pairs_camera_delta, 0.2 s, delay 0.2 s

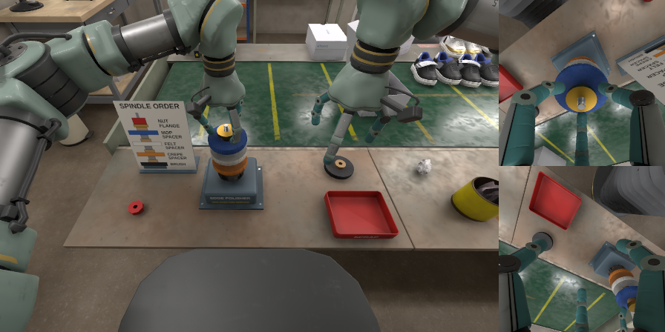R 182 -59 443, 0 64 77, -100 1 -1, 114, tips 0 -65 146, 56 33 146, -56 33 146. L -57 -89 528, 0 64 77, -100 0 0, 58, tips 0 37 146, 32 -19 146, -32 -19 146. Base. Head 0 50. Camera 1384, 0 -64 -77

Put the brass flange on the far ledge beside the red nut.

R: position x=+0 y=+0 z=+0 thumb thumb_x=+0 thumb_y=+0 thumb_z=+0 index index_x=+0 index_y=+0 index_z=+0 middle middle_x=+0 middle_y=+0 middle_z=+0 | L: position x=+1 y=-1 z=+1 grip=-29 thumb thumb_x=+0 thumb_y=-11 thumb_z=-1 index index_x=-9 index_y=+6 index_z=-1 middle middle_x=+13 middle_y=+8 middle_z=+0 | base forward=+0 left=+0 turn_left=+0.0 | head pan=+0.0 tilt=-0.1
